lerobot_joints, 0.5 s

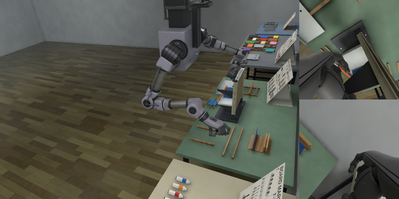R joints -32 8 132 -1 -48 -1, 351 -303 225, 27 -12 -96, 96 12 25, 30, tips 16 16 108, 24 77 110, 5 43 74, -11 40 66, -27 38 59. L joints -16 65 67 119 -96 68, 243 508 230, 6 -100 0, 20 1 98, 29, tips 15 -16 108, 24 -77 110, 5 -44 74, -11 -40 66, -27 -38 59. Torso joints 572. Base. Camera 599 -1368 1095, -48 73 -49, 86 49 -10
{"right_j1.pos": -31.6, "right_j2.pos": 8.1, "right_j3.pos": 131.7, "right_j4.pos": -0.6, "right_j5.pos": -47.9, "right_j6.pos": -1.0, "right_grip.pos": 31, "right_thumb_x.pos": 15.6, "right_thumb_y.pos": 15.6, "right_thumb_z.pos": 108.4, "right_index_x.pos": 23.7, "right_index_y.pos": 77.2, "right_index_z.pos": 109.5, "right_middle_x.pos": 5.0, "right_middle_y.pos": 43.4, "right_middle_z.pos": 74.1, "right_ring_x.pos": -11.3, "right_ring_y.pos": 40.4, "right_ring_z.pos": 65.6, "right_little_x.pos": -27.0, "right_little_y.pos": 37.5, "right_little_z.pos": 59.3, "left_j1.pos": -16.3, "left_j2.pos": 64.9, "left_j3.pos": 67.1, "left_j4.pos": 118.6, "left_j5.pos": -95.6, "left_j6.pos": 68.0, "left_grip.pos": 31, "left_thumb_x.pos": 15.1, "left_thumb_y.pos": -15.8, "left_thumb_z.pos": 108.4, "left_index_x.pos": 23.7, "left_index_y.pos": -77.1, "left_index_z.pos": 109.6, "left_middle_x.pos": 5.0, "left_middle_y.pos": -43.5, "left_middle_z.pos": 73.7, "left_ring_x.pos": -11.3, "left_ring_y.pos": -40.0, "left_ring_z.pos": 65.5, "left_little_x.pos": -27.1, "left_little_y.pos": -37.7, "left_little_z.pos": 58.9, "t1.pos": 572.0, "forward.pos": 0.0, "left.pos": 0.0, "turn_left.pos": 0.0}

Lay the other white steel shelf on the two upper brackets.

{"right_j1.pos": -31.6, "right_j2.pos": 8.1, "right_j3.pos": 131.7, "right_j4.pos": -0.6, "right_j5.pos": -47.9, "right_j6.pos": -1.0, "right_grip.pos": 31, "right_thumb_x.pos": 15.5, "right_thumb_y.pos": 15.0, "right_thumb_z.pos": 107.9, "right_index_x.pos": 24.1, "right_index_y.pos": 77.4, "right_index_z.pos": 110.0, "right_middle_x.pos": 5.0, "right_middle_y.pos": 43.5, "right_middle_z.pos": 74.2, "right_ring_x.pos": -11.4, "right_ring_y.pos": 40.5, "right_ring_z.pos": 65.4, "right_little_x.pos": -27.2, "right_little_y.pos": 37.9, "right_little_z.pos": 59.3, "left_j1.pos": -9.2, "left_j2.pos": 62.5, "left_j3.pos": 58.1, "left_j4.pos": 113.1, "left_j5.pos": -102.3, "left_j6.pos": 64.8, "left_grip.pos": 31, "left_thumb_x.pos": 14.3, "left_thumb_y.pos": -16.6, "left_thumb_z.pos": 108.4, "left_index_x.pos": 23.6, "left_index_y.pos": -77.0, "left_index_z.pos": 109.7, "left_middle_x.pos": 5.0, "left_middle_y.pos": -43.6, "left_middle_z.pos": 74.0, "left_ring_x.pos": -11.4, "left_ring_y.pos": -40.0, "left_ring_z.pos": 65.7, "left_little_x.pos": -27.0, "left_little_y.pos": -37.5, "left_little_z.pos": 59.4, "t1.pos": 572.0, "forward.pos": 0.0, "left.pos": -0.2, "turn_left.pos": 0.0}
